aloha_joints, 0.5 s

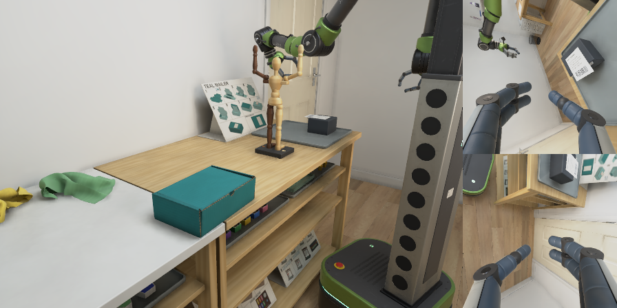R joints 69 -17 126 2 -109 -96, 262 -418 227, 59 31 -74, 66 35 67, 27, tips 0 -23 145, 12 22 147, -12 22 146. L joints -2 33 70 21 -112 -112, 575 58 313, -44 -77 -47, 23 41 -88, 26, tips 0 22 146, 12 -21 147, -12 -21 146. Torso joints 815. Base. Camera -579 1270 436, 77 -54 -32, -58 -82 -1
[-0.035, 0.570, 1.222, 0.367, -1.958, -1.946, 0.21, 0.000, 0.022, 0.146, 0.012, -0.021, 0.147, -0.012, -0.021, 0.146, 1.202, -0.305, 2.198, 0.038, -1.897, -1.675, 0.22, 0.000, -0.023, 0.145, 0.012, 0.022, 0.147, -0.012, 0.022, 0.146, 0.815, 0.000, 0.000, 0.000]

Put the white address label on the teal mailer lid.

[-0.036, 0.569, 1.208, 0.365, -1.945, -1.951, 0.21, 0.000, 0.022, 0.146, 0.012, -0.022, 0.146, -0.012, -0.021, 0.147, 1.202, -0.306, 2.185, 0.038, -1.883, -1.675, 0.22, 0.000, -0.023, 0.145, 0.012, 0.022, 0.147, -0.012, 0.022, 0.146, 0.762, 0.000, 0.000, 0.000]
